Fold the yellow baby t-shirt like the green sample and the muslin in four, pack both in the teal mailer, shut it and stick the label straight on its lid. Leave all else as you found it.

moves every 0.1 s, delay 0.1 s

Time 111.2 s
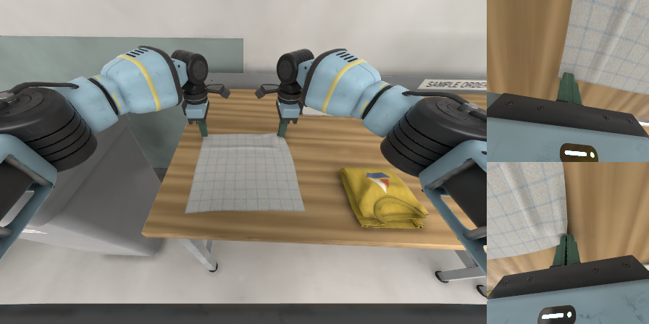C550 R534595363500600498499502600001e573542297 L469594362500600498501498400000e429538297 E500550

hold
L501500502501500500514
L502500504502500500525
L503501505503500500500
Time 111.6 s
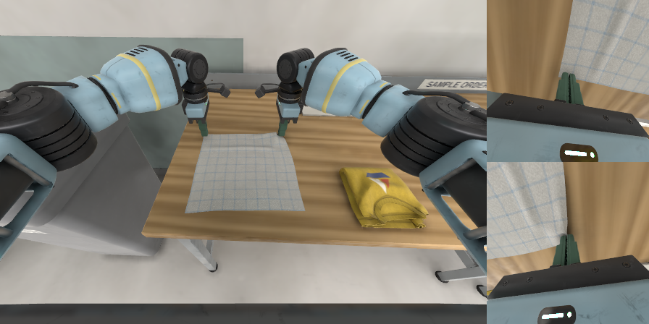C550 R534595363500600498499502600001e573542297 L469594363500600499501499400016e429538297 E500550

L504502505
L503503503501500500500
L501504502
L500504501
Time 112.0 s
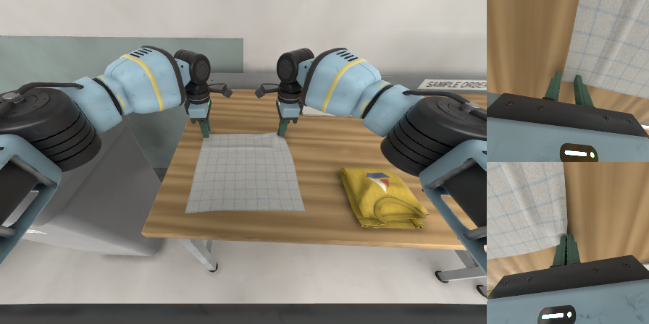C550 R534595363500600498499502600001e573542297 L470595364500600501501501400025e431539297 E500550

L500504500
hold
hold
hold
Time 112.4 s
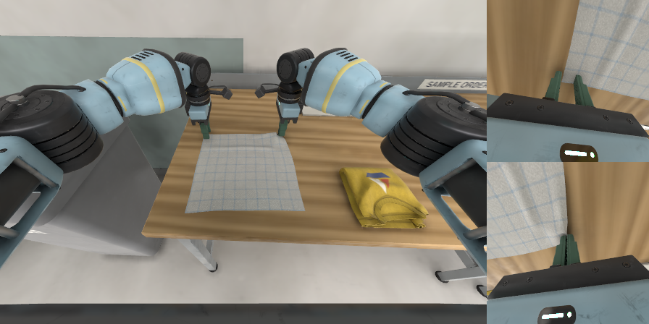C550 R534595363500600498499502600001e573542297 L470596364500600501501501400025e431539297 E500550

L500502500
L500504500
L500505500
L500504500
hold
